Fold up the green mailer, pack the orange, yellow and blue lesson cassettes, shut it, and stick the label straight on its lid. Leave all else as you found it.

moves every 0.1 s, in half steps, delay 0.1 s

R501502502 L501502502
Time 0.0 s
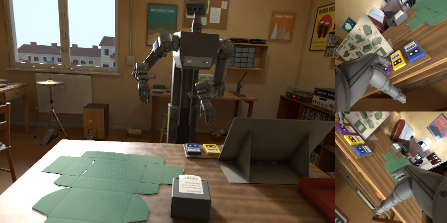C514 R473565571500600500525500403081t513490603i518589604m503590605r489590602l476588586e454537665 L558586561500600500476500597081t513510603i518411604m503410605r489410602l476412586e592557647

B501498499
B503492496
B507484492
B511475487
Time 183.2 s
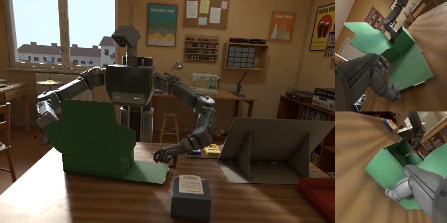C514 R405616480506600495599493490006t511530602i514548604m503550605r488551602l476550592e349566549 L501610461466593485593535507030t513490591i513431591m505463563r492466556l483467550e553561538

Ri501495498 L493552505495500472500
L485534506
L477518506
Rt502509497i501495498 L474504509501500504500
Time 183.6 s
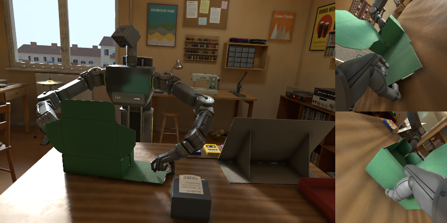C514 R405616480506600494599493490006t511530602i514548604m503550605r488551602l476550592e349566549 L499618461481597482598520506030t513490591i513431591m505463563r492466556l483467550e552560537

Rt502507497i501497498m500503500r500502500l500502500 L476498507503500515500
R502500503t502502499i502503500m500507500r500508500l500506500 L477494506504500519500
R502492503t502504499m500505500r501505500l500506500 L479496505504500519500t501498500
R504460502t502501500i503510502m500505500r501506500l501508500 L483496504500500514500
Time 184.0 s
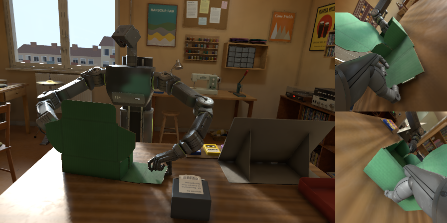C514 R405616480506600494599494490014t512525603i516548603m503555605r488555602l476553592e349566549 L496618462475595484596527507032t511492591i513431591m505463563r492466556l483467550e552562537

R504424502t502502500i502508502m500503500l501507500 L489498505501500509500t502497499
R507390503i501507501e491454487
R511376502i500503501 Lt502497499
R531380502501504502500t500506499
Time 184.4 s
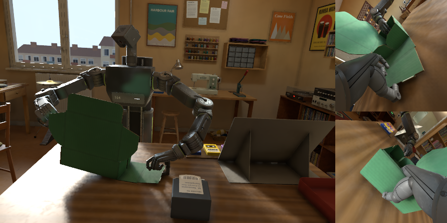C514 R405601480506600494599493490025t514521604i518558605m503558605r489559602l477561592e346560549 L494617462470594484595531507030t513490591i513431591m505463563r492466556l483467550e551563537

R555396498503508505500
R590430495507516507500t499504499
R613468493509520509500
R610522493507518507500l500499499
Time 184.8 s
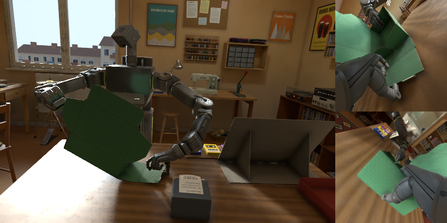C514 R413588479503600497599497484033t513513605i518558605m503558605r489559602l477561592e348555545 L495617462471594484595531507030t513490591i513431591m505463563r492466556l483467550e551563537

R591568494506514505500t501519498e555524471 L497502502
R562604497t502534498e542546487 Lt503496499
R544622500t503546498l500501500e530556501 Lt505493498
R504504495500500500500t504537499i500512500m500511501r500512500l500510501 L503504498500500500500t508488497
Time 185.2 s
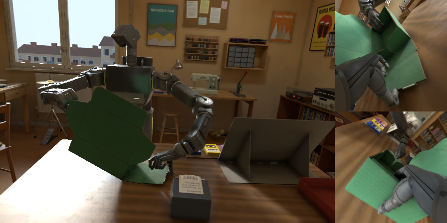C514 R422592478498600500597501477055t510491603i518558605m503558605r489559602l477560591e356555539 L497617462471594484595530507038t507498592i513431591m505463563r492466556l483467550e551563537

Rt504539498i500513500m500513500r501511500l501511501 Lt509487496
Rt504540497r500510500l501508500 Lt509486496
Rt503539496r500504500l500504499 L493502505t507489495
Rt502539495r500502500l500503500
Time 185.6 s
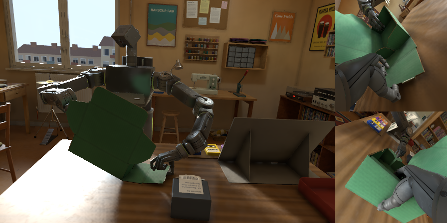C514 R421591477497600500597503477063t513495604i518571606m503571605r489570602l477571592e355554539 L499617461472595483595529507030t512490591i513431591m505463563r492466556l483467550e552562538

Rt502540494 Lt505493497
Rt502540494l500501500
Rt502540494 Lt505496497
Rt502540493 Lt505496498
R518508502
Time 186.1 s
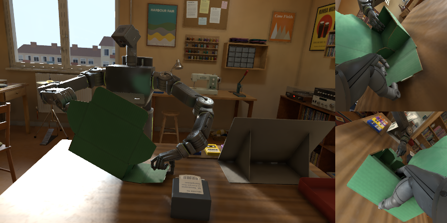C514 R421591478497600500597503476061t512498604i518571605m503571605r490571602l477573592e355554539 L499616461472595483595529507028t513487590i513431591m505463563r492466556l483467550e552562538

Lt506497498
Rt502540493
Lt506497498
hold
Lt505497498
hold
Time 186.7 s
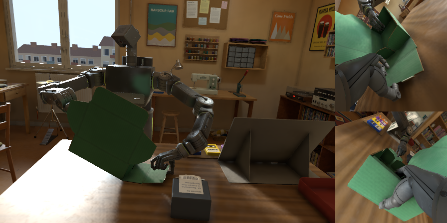C514 R420591478496600500597504476060t511499604i518571605m503571605r490571602l477573592e355554539 L499616461472595483595529507029t513489590i513431591m505463563r492466556l483467550e552562538

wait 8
Rt504539493 Lt505497498
hold
hold
hold
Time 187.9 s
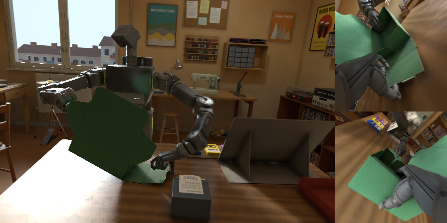C514 R420591478496600500597503476060t511499604i518571605m503571605r490571602l477573592e355554539 L499616461472595483595529507031t513491591i513431591m505463563r492466556l483467550e552562538

hold
Lt504495498
hold
hold
hold
Rt505539493
hold
hold
hold
hold
Lt504494497
hold
Lt503494497
Lt503494498
hold
hold
hold
Lt503495498
hold
hold
Rt505539493
hold
hold
hold
Rt506539493
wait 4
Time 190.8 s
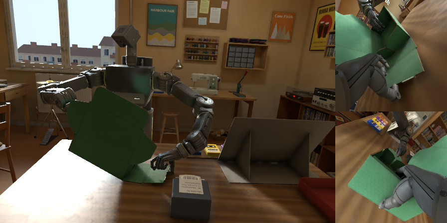C514 R420591478496600500597503477060t512499604i518571605m503571605r490571602l477573592e355554539 L499616461472595483595529507031t512491591i513431591m505463563r492466556l483467550e552562538

hold
hold
hold
hold
hold
hold
hold
hold
Lt503495499
hold
hold
hold
hold
hold
hold
hold
hold
Lt504494498
hold
Rt505539493 Lt504493498
hold
hold
hold
Rt504539493
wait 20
Lt504493499
hold
hold
hold
hold
Lt504492498
hold
Lt504491498
hold
hold
hold
hold
Rt503524499r500502500l500501500 L486506505502502506500
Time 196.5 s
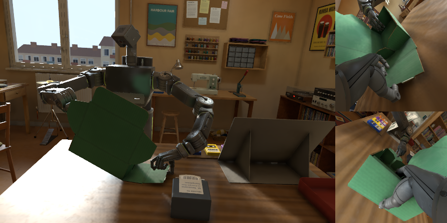C514 R420591478496600500597503477060t511499604i518571605m503571605r490571602l477573592e355554539 L499616461472595483595529507030t512490591i513431591m505463563r492466556l483467550e552562538

Rt502513501i500498500m500499500r500496500l500496500 L486504505503506510500
Rt502514501i500495500m500497500r500494500l500494500 L486502505505506521500
Rt502518501i500494500 L486498505506504530500
L482496506506500533500
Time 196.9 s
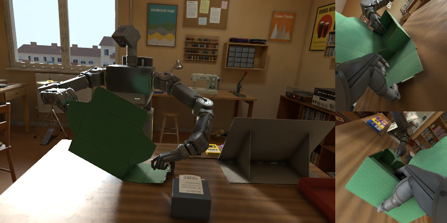C514 R422591477497600500597503477063t512492603i518567605m503569605r490567602l477568592e355554539 L499616461464592486593537506030t512490591i513431591m505463563r492466556l483467550e550564537

L479496508505500531500
L475500506505500524500
Rt501522502 L471502508504500519500
R510514503499500496500t501521502 L466504507
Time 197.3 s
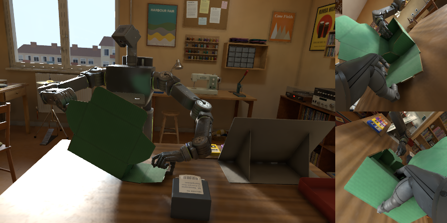C514 R421591478497600500597502477063t512491603i518565605m503569605r490566602l477568592e355554540 L498614462453587488587548507030t511489591i513431591m505463563r492466556l483467550e549567537

R505522504499500491500 L464504508
R499536506497500482500t501523502 L469508508502502506500t507493499
R495548503495500476500 L470510506t508492499
R491560504495500472500t501524502
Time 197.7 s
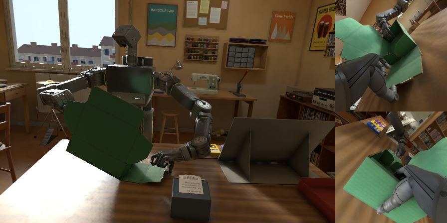C514 R419594478505600498597495477064t512490603i518565605m503569605r490566602l477568592e352557543 L496614462451586488586550508031t508491591i513431591m505463563r492466556l483467550e548567537

R491566504494500467500 Lt509491499
R493570505494500467500 L475510506t510490498
R498568504494500467500t501523502 Lt510489498
R505562504495500472500t501520502i500502500m500501500 Lt511488498
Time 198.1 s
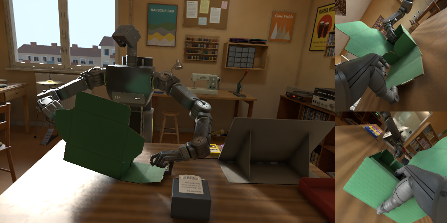C514 R415602479520598495595479477064t512490603i518565605m503569605r490566602l477568592e349564548 L496614462451586488586550507033t509492591i513431591m505463563r492466556l483467550e548567537

R510554503495500476500t501519502
R514546502496500481500 Lt511487498
R517538503497500485500
R520530500497500490500 Lt510486497
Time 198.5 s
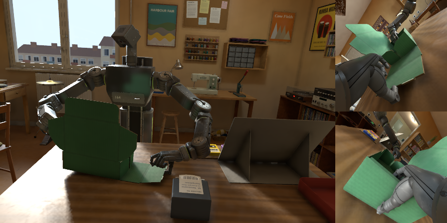C514 R413610479534594492591465478066t512490603i518567605m503569605r490566602l477568592e349573554 L496614462451586488586550507033t510493591i513431591m505463563r492466556l483467550e548567537

R523522501500500493500i500501500r500501500 Lt510485497
Rt501515503i500505501m500504501r500505501l500504500
Rt501508503i500511501m500511501r500513501l500512498
Rt501504502i500513500m500515500r500515500l500514497 Lt511485497
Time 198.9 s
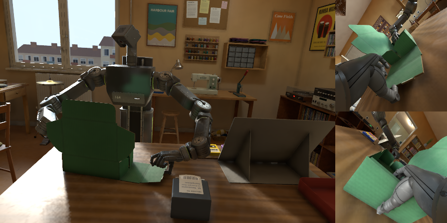C514 R413611479537592492590462478072t512488602i518572606m503574606r489571603l477573592e349574554 L496613462451586488586550507031t510491591i513431591m505463563r492466556l483467550e548567537

Rt501505502i500513499r500514499
Rt501507502r500509499l500506497
R524512500501500504500t501510503l500504498
Rt501511504 Lt511484497
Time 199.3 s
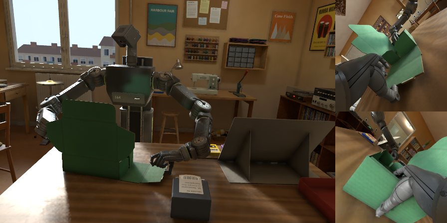C514 R413611479539592492589460478081t512486602i518585605m503585605r489585602l477583588e349575555 L496614462451586488586550507031t511491591i513431591m505463563r492466556l483467550e548567537

Rt501512504
Rt501514504
Rt501515504
R526512501t501516504
Rt501517504 Lt511483496
Rt501513504i500504499m500505500r500504500l500502499 L479510505501500504500
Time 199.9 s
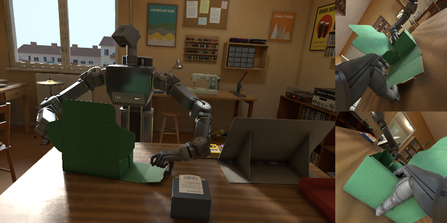C514 R413611479539592492589460478081t512488603i518585605m503585605r489586602l477586587e349575555 L496613462451586488586550507031t511491591i513431591m505463563r492466556l483467550e548567537

L487510502500502500500
R518508502t502514504l500502499 L493514500499502491500t511484496
R511500505 L494518502495502476500
R505480504e495484493 L494520502493500466500t509487497
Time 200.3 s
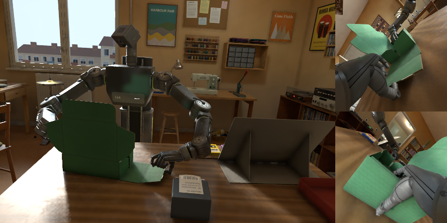C514 R413611479539592492589460479081t512488603i518589604m503590605r489590602l477587586e349575555 L497614461454588488588547506027t514487590i513431591m505463563r492466556l483467550e548567537

R503452505t502514504e489472491 L492520506491500460500t508489498
R503424505 L492514506492498464500t506491499
R503404505 L495508506494498477500t505493499
R510400503499500506500t500507502i500499500m501500500r500495500l500497502 Lt503495500
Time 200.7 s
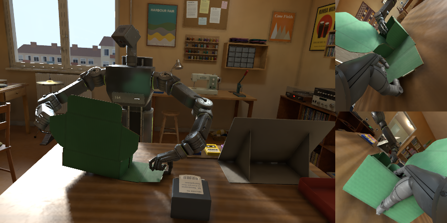C514 R412601480537593492590462478081t513490604i518589604m503590605r489590602l477588586e346570554 L497617461476596483597525504023t520483589i513431591m505463563r492466556l483467550e551563537

R520404503502500513500t500508502i500497501m501498500r500494500l500496502 Lt501497500
R534424503505500524500t500507502i500496501 L500502503t498499501
R547448504509502533500t500509502i500495502m500495500l500498501 Lt496502501
R554476503509502540500r500497500l500498501 Lt495503501
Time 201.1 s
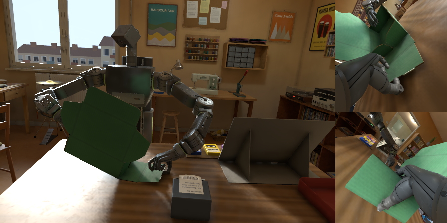C514 R415589480529596494593470477080t513494605i518586605m504588605r489584602l477584588e345563551 L497617461477596483597524504022t520482590i513431591m505463563r492466556l483467550e551562537

R558498503509502543500e547456445 Lt495503500
R557526501508502539500e552468448 Lt496501500
R550556501505502528500 Lt497499499
R542584500 Lt497498499
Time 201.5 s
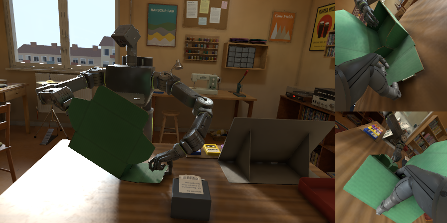C514 R423590480504600499597496475081t512485602i518583606m504585605r489582602l477582589e353555541 L498617461477596483597524505029t512489591i513431591m505463563r492466556l483467550e551562537

R534602500502500506500
R536618499
R505504494501500502500 L505508497500500500500t506491498
R505504497500500500500t499513503r500501500 L505506497t508491498
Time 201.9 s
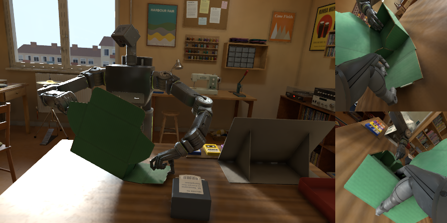C514 R423594480505600498597495475081t513488603i518583606m504585605r489582602l477582589e354557542 L499616461477596482597524505033t505493592i513431591m505463563r492466556l483467550e551562537

Rt499508502i500503499m500502500r500504500l500502499 Lt508490498
Rt500503501i500504499m500503500r500506500l500504498 Lt506493498
Rt500503501i500504499l500504498 Lt505494498
Rt500504501i500503499r500503500 L493500505501500502500
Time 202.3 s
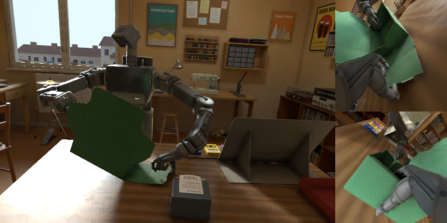C514 R423594479506600498597494475081t512487602i518586605m504587605r489586602l477585588e353557542 L501617460478596482597523505029t510489591i513431591m505463563r492466556l483467550e552562537

Rt500506502 Lt505495498
hold
Rt500505502i500503499m500502500r500502500l500502499 L500504503501504502500
Rt501506502i500503499 L506504498501508502500t504497499
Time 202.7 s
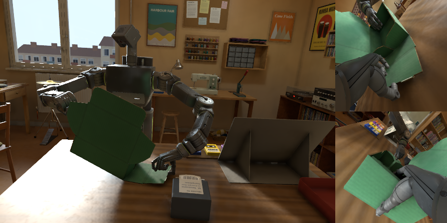C514 R423593480506600499597494475081t512487602i518586605m504587605r489588602l477586587e353557542 L501616460478596482597523505028t511488590i513431591m505463563r492466556l483467550e552562537

R505512504500500500500 L509506499502508499500
R501518504499500496500t501506502 L509506499499506496500
R495528506497500490500 L507504500498502494500
R489538508494500482500t500506502
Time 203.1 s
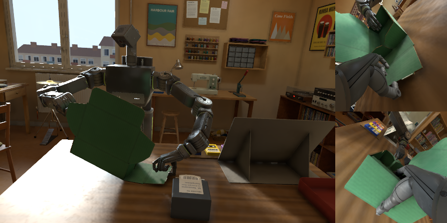C514 R423595480508600498596491475081t513489603i518589604m504589605r489590602l477588586e352559543 L502617460479596483598522500026t514486590i513431591m505463563r492466556l483467550e550562536

R481548508493500476500 Lt500498499
R479554508492502471500
R481556508492502471500 Lt499498499
R485554506493502473500
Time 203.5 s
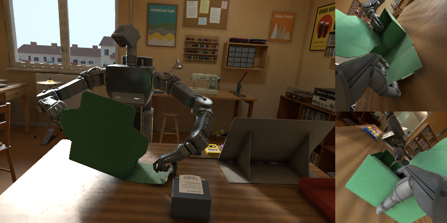C514 R420603481523597494594476475081t513490603i518589604m504589605r489590602l477588586e348567550 L502617459480596483598521501026t514486589i513431591m505463563r492466556l483467550e550562536

R489548505494500477500
R491542504495500479500
R496532505497500485500
R498524504497500490500t500504501
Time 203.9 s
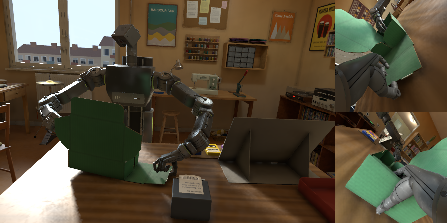C514 R418610481535593492590464476081t513490604i518589604m504589605r489590602l477588586e348573555 L503617459480596483598521501025t513485589i513431591m505463563r492466556l483467550e550562536

R500516503498500501500
R500512503502500513500t501503501
R498510504507500527500
R495510506508500536500e504464470
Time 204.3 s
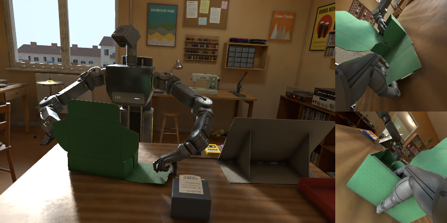C514 R417612481533594492591466477081t513492604i518589604m504589605r489590602l477588586e348574555 L502617459480596483598521501025t513485589i513431591m505463563r492466556l483467550e550562536

R493510505509500540500t500501500
R492508506510500542500t499500500
R492504506508500539500
R493498505507500534500t500499500
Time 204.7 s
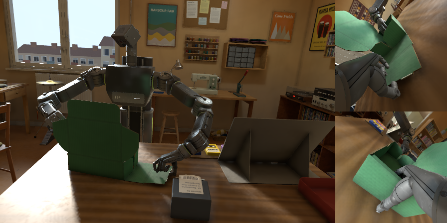C514 R414613482510599498596489475081t513491604i518589604m504589605r489590602l477588586e349567550 L503617459480596483598521501025t513485589i513431591m505463563r492466556l483467550e550562536

R495490503505500524500
R500480503
R502474503
R502468503 Lt500499500
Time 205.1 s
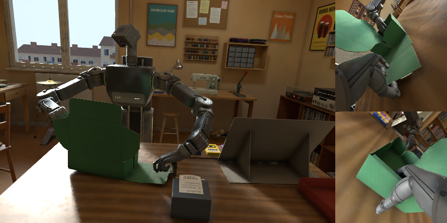C514 R413612482501600500597499475081t513490604i518589604m504589605r489590602l477588586e349564548 L502617459480596483598521501025t513485589i513431591m505463563r492466556l483467550e550562536

R502474503t499500500
hold
Rt499499500
Rt500499500 Lt500503501
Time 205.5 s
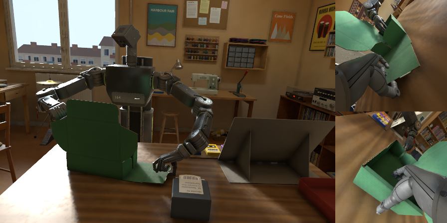C514 R413608482500600500597500475081t512490603i518589604m504589605r489590602l477588586e349562547 L502617459480596483598521501024t513484589i513431591m505463563r492466556l483467550e550562536

Lt500505501
Lt500505501
hold
R503486500
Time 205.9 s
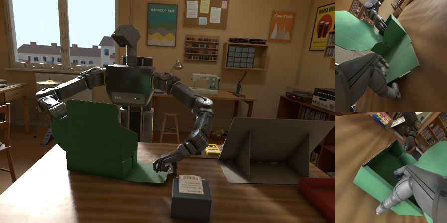C514 R413608482500600500597500475081t513489603i518589604m504589605r489590602l477588586e349562547 L502617459480596483598521501029t513489590i513431591m505463563r492466556l483467550e550562536

R503456500 Lt500501500
R504422502t500501500i500499500r500499500
R510398503500502500500e498458487
R526400501t500506501i500496501m500496500r500496500l500497502e508452477
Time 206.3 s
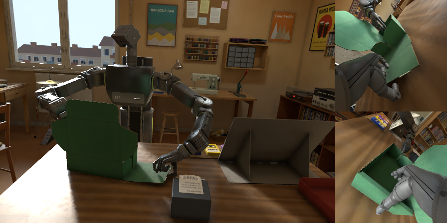C514 R414598482500600500597500475081t513490603i518588604m504589605r489589602l477588586e348558546 L502617459480596483598521501030t513490591i513431591m505463563r492466556l483467550e550562536

R558424498500506500500i500495501m500495500r500496500e527468469
R581466496501508502500t500505501i500492501m500495500r500496500l500494503e544486461
R583520495501508502500m500495500r500496500l500496502
R565564495t500506501i500496500m500495500r500496500
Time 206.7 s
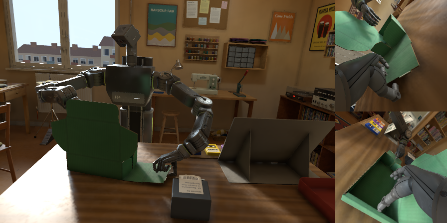C514 R424589481500600500596500471074t513495604i518580606m504584605r489584602l477582589e353553541 L502617459480596483598521501030t513490591i513431591m505463563r492466556l483467550e550562536

R542594497t500506500i500497500m500495500r500496500
R524600500t500495499i500496500m500495500r500496500l500499501 L501500504
R516594501t500495499i500499500m500499500r500495500l500497501
R511578502t500503500i500497500m500498500l500496502
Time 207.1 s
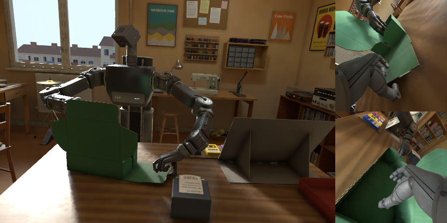C514 R429605480500600501596501470070t513495605i518576606m504578605r489579602l477580590e358561540 L502617459480596483598521501030t513490591i513431591m505463563r492466556l483467550e550562536

R508562501t500504500i500499500m500498500l500498501
R504548502r500499500l500499500
R502536503t500502499
R502526503t500503500
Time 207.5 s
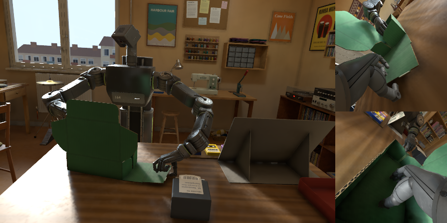C514 R430614480500600500596500470063t513500605i518575606m504576605r489577602l477577591e359565541 L502617460480596483598521501030t513490591i513431591m505463563r492466556l483467550e550562536

R502520503t500501500i500499500m500499500l500501500
R502516503t500505501i500497500m500497500
Rt499500500i500501500m499500500
Rt500505500i500499500m500499500
